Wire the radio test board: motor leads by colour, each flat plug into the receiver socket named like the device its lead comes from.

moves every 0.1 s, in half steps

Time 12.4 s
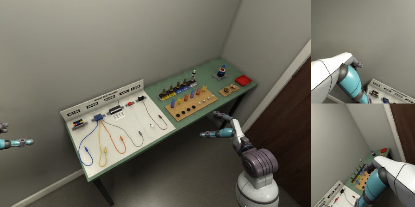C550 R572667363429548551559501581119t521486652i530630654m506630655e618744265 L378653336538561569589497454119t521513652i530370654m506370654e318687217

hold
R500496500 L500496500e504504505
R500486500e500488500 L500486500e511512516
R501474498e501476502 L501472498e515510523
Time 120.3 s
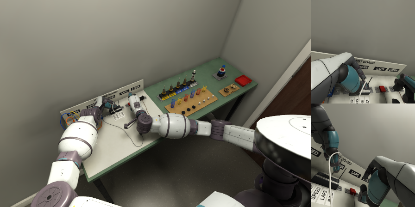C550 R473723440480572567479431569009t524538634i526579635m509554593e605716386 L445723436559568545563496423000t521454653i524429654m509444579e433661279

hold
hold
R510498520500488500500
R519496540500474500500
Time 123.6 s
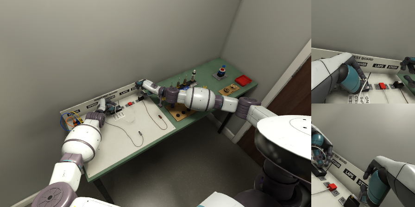C550 R484720466441572537439431539009t524538634i526579635m509554593e643692409 L448727435555568548563503423000t521454653i524429654m509444579e433661278

L500512500t505463483i507535482
L500518500
L498522499i507535482m500500499
L498526499
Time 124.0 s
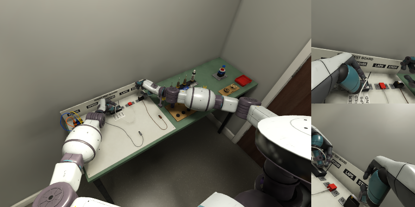C550 R484720466441572537439430538009t524538634i526579635m509554593e643692409 L448728436555568548563503423000t521453652i525429654m509444579e433662279

L498530499
L498532499
L498532499
hold
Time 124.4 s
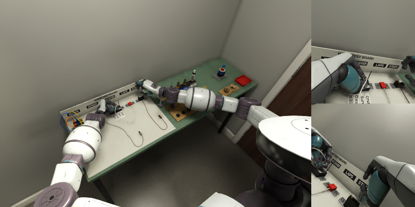C550 R484720466441572537439430538009t524538634i526579635m509554593e643692409 L448729436555568549563504423000t522453652i525429654m509444579e434663279

hold
hold
L499526498
L499528498i507537481
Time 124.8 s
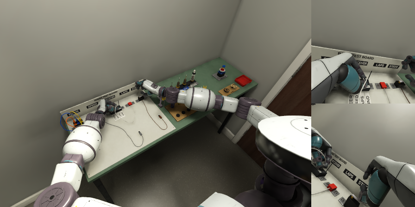C550 R484720466441572537439430538009t524538634i526579635m509554593e643692409 L447730436555568549563504423000t522453652i525429654m509444579e434663279

hold
L499530498t505463482
L501534498
L501536498
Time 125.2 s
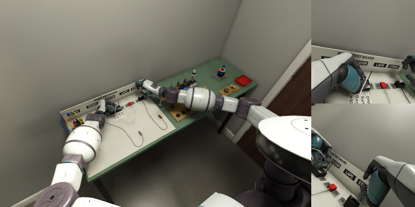C550 R484720466441572537439430538009t524538634i526579635m509554593e643692409 L447730436555568549564504423000t523453652i525429654m509444579e434663279

hold
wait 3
Lt501470486i506533484
Lt501473489i505530487
L502522499t500476491i504527489
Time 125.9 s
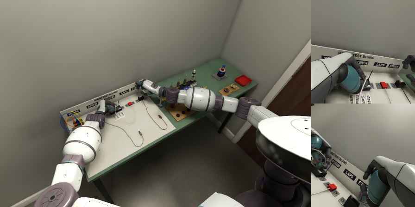C550 R484720466441572537439430538009t524538634i526579635m509554593e643692409 L447730436555568549564504423000t525452652i525428655m509444579e434663279

L504512499t500478492i504525490
L504502501t499479492i501524490
L505494503t498480492i496523490
L504490501t499481493i497522491e499488502
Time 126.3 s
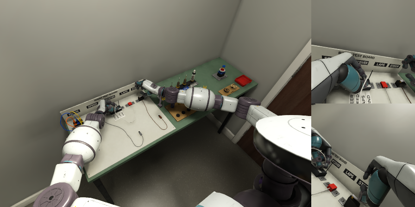C550 R484720466441572537439431539009t524538634i526579635m509554593e643692409 L447730435555568548564503423000t523452652i527428655m509444579e434663279

L504492499t501481493
L502494499
hold
Lt503482494i504522492
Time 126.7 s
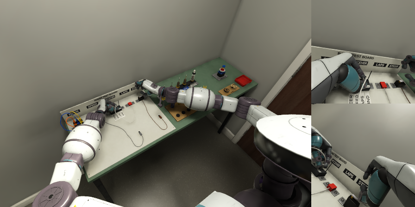C550 R484720466441572537439431539009t524538634i526579635m509554593e643692409 L448729436555569547563503423000t521452652i524427655m509444579e434662279

hold
Li503521492
L502498499t502489496i501515495m500500503
L502500499t501501499i499503498m500500507
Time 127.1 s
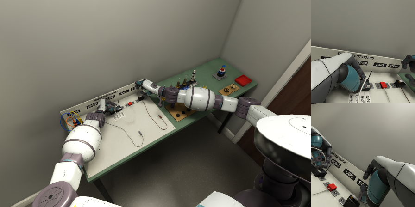C550 R484720466441572537439431539009t524538634i526579635m509554593e643692409 L448729436555569548564503423000t520453653i524427655m509445579e434662279

Lt501509500i499495499m500503510
Lt501510501i499494500m500501510
Lt501510501i499494500m500500507
L497502497t500504500
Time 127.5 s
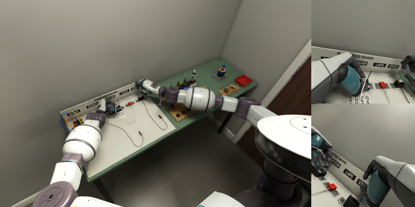C550 R484720466441572537439430539009t524538634i526579635m509554593e643692409 L448729436555569548563503423008t521462653i523422655m509446591e434662279

L492494494t500501500i500499500m500499502
L486486487t500499500i500501500
L480474481m500500501
L477468477
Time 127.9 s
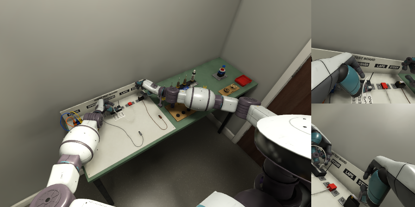C550 R484720466441572537439431539009t524538634i526579635m509554593e643692409 L445726433555569548564503423009t521463653i523421655m509445592e432660276

L475466478
L476472480
L486484487
L494494493e496490495
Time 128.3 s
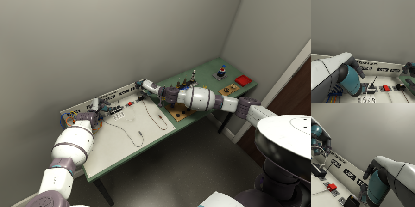C550 R484720466441572537439430539009t524538634i526579635m509554593e643692409 L440720429555569548564503423009t521463653i523421655m509445593e431657271

hold
hold
hold
R500492485499494496500 L515486486501506512500
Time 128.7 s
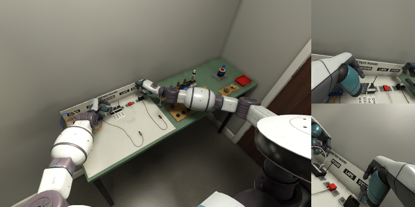C550 R484720466441572537439431539009t524538634i526579635m509554593e643692409 L440720429555569548563503423009t521463653i523421655m509445593e430656271

R502484470495488491500 L531472471503512526500
R504476462493484489500 L539464462505516532500
R504480455492480486500e512400544 L543472459505518532500
R502484456491478484500e506390544 L543476459505518532500
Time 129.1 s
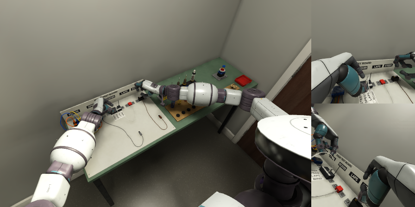C550 R484717458443577528430437534009t524538634i526579635m509554593e646677416 L447714421544578545553518417009t521463653i523421655m509445593e428653263

R501484458490478486500e498388540 L541480462505518532500
R501488458490480486500e491390534 L540484464505518532500
R501490456489480484500e481386530 L540484464503518532500
R499490457489478484500 L542484464503518532500
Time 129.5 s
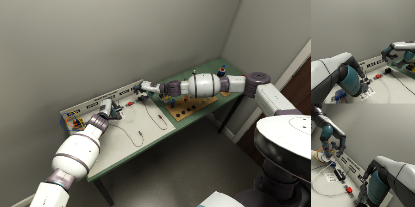C550 R484714448448584515420446526009t524538634i526579635m509554593e644656423 L455710413529586543535532412009t521463653i523421655m509445593e428652255

R497492459489478484500 L542488464505518532500
R497494459491478484500 L538490465505518532500
R497496459491478484500 L538492465505518532500
R495496460491480484500 L538494465505518532500
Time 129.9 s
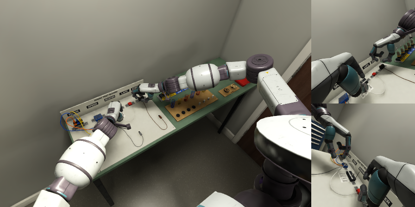C550 R484714438456590502411456515009t524538634i526579635m509554593e636631426 L463708405512589544514542410009t521463653i523421655m509445593e427653249

R496496462491480484500 L541496466503518532500
R496498462491478484500 L539498467503518532500e499490482
R494500462491478484500 L537498467505518532500e499490482
R494502462491480484500 L537500467505518532500
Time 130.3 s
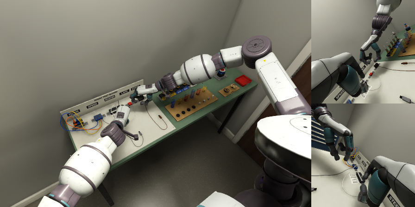C550 R484713430466594490406467504009t524538634i526579635m509554593e619608423 L471707398496589546491546412009t521463653i523421655m509445593e427652244

R494504462491480484500 L539502467503516532500
R494502464492480486500 L537502467503516532500
R494506464492480486500e432466473 L535504468503518532500
R494508464491478484500e443488480 L535506468505518532500
